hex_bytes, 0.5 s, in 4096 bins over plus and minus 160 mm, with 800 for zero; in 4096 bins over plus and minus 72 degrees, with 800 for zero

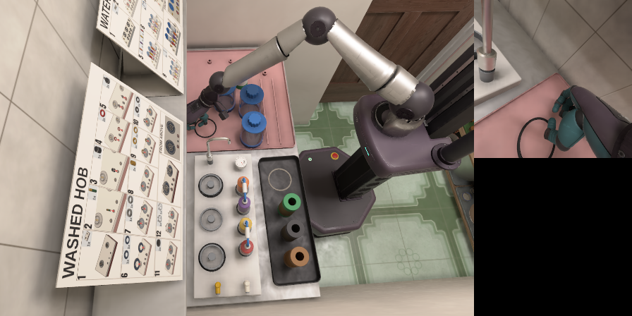R -127 1028 551, 1 100 -1, -92 0 -39, 4, tips 18 32 105, 18 59 106, 7 44 74, -10 40 65, -21 39 59. Base. Camera 1881, 3 92 38, 100 -3 0

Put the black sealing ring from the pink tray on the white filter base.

7DA8188F0800800800EF88008008008008008008008008008008008007F38087FF800800800
